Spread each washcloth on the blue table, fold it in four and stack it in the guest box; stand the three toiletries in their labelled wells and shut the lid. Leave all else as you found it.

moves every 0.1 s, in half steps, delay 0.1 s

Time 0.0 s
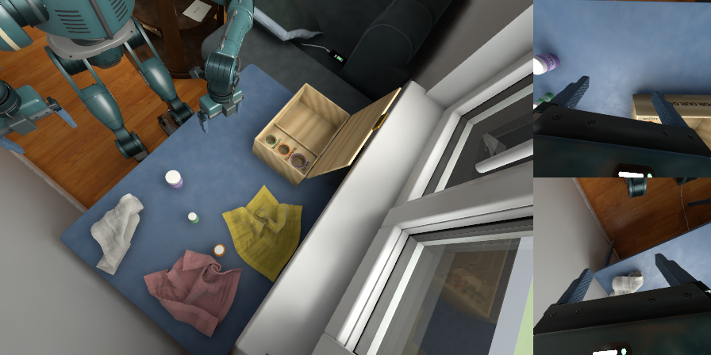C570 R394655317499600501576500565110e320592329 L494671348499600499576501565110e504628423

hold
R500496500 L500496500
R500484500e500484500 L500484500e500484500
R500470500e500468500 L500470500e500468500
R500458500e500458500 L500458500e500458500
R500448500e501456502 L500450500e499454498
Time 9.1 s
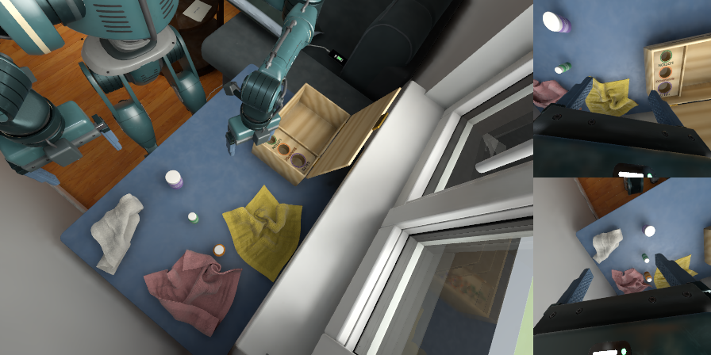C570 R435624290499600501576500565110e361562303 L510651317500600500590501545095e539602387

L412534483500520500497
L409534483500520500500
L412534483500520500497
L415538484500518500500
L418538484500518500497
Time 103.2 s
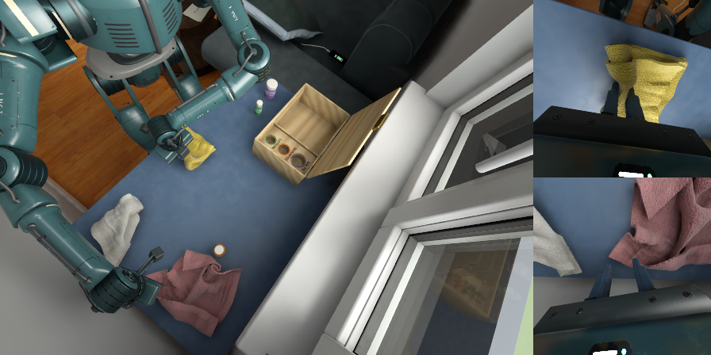C570 R451695232500600500593500462036e400630286 L463705333508599511560487579012e518628370

L514458512497500503500
L516452510e526464513
L517448512497500503500
L521444514
L527442517497500503500
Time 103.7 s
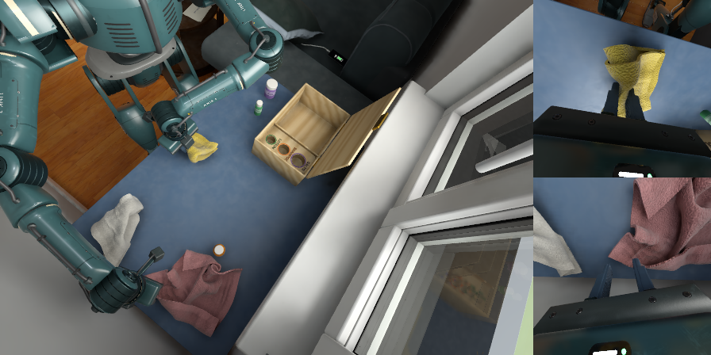C570 R451695232500600500593500462036e400630286 L467693336506599508560490579012e525619374

L533436519
L539430520497500503500
L543428522
L546432525498500501500
L550438527498500501500
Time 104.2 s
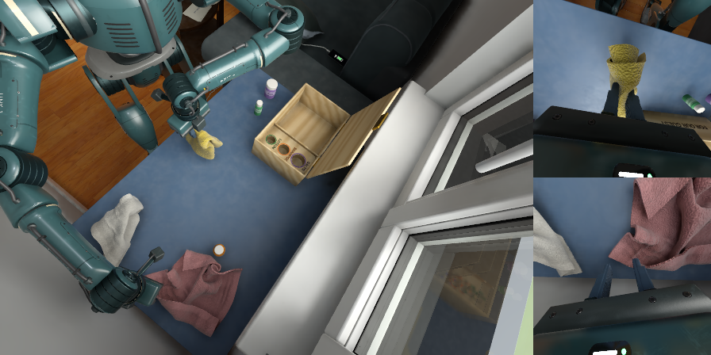C570 R451695232500600500593500462036e400630286 L477675342504600505561493579012e536610384

L553446527497498503500
L555452527e538472560
L560458526500500503500e535474562
L565460527498500504500e536482571
L571460530497500503500e536488576
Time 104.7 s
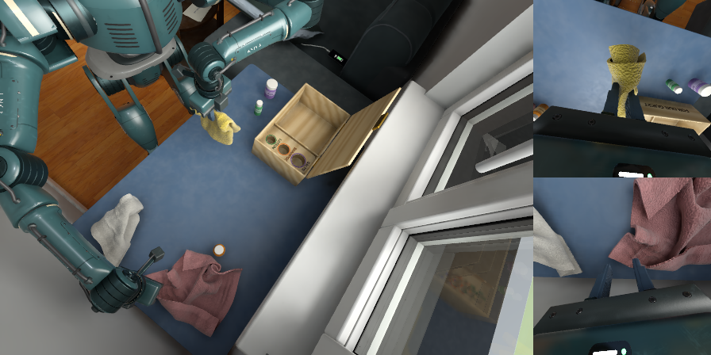C570 R451695232500600500593500462036e400630286 L492661349502600504561496579012e547603401

L575462532
L578464533498500501500
L580468533498500501500
L583472533498500501500
L582476532498500501500
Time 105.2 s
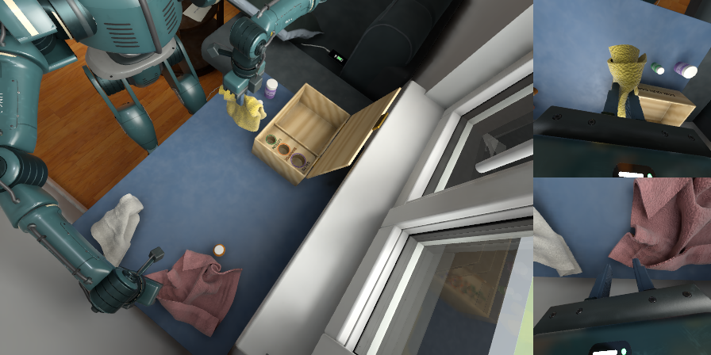C570 R451695232500600500593500462036e400630286 L513652357501600501561499579012e554602422

L581480530
L579486528498500501500
L577490525
L577496525
L577500523e500506541
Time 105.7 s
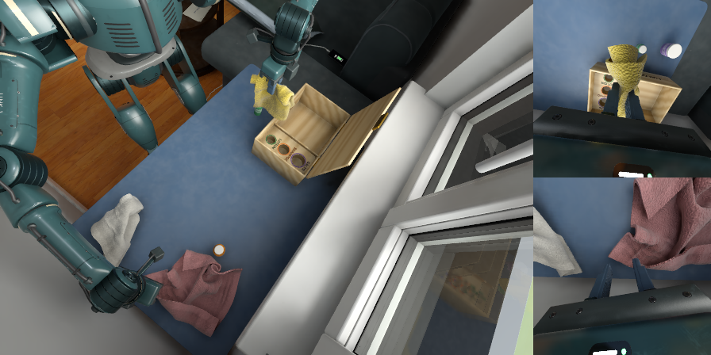C570 R451695232500600500593500462036e400630286 L535647365500600500561500579012e555605438

L580504523e499504540
L582504522
L582504522
L582506522
L579506521
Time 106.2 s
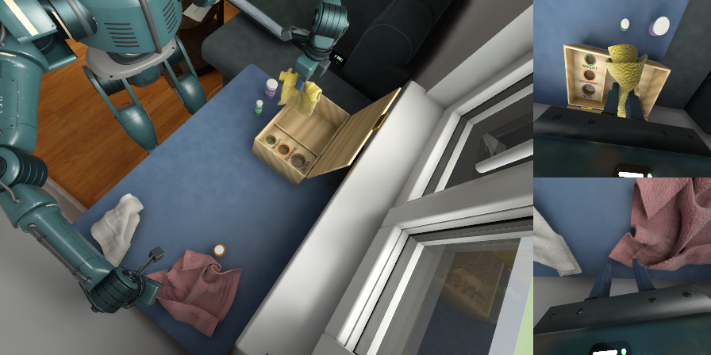C570 R451695232500600500593500462036e400630286 L557648371500600500561500579012e555607446

L573506518
L567504516
L560504514
L551504513
L539504510
